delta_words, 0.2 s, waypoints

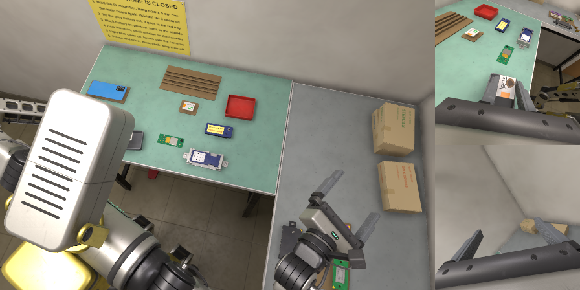R 292 587 136, 70 7 71, 65 35 -67, 110. L -343 960 456, 80 60 -3, -3 -1 -100, 35. Base. Camera 1038, 1 92 40, 100 -1 0

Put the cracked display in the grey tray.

R right 0 L left 22 down 10 away 5 tipaway 0 close 3 B500500500
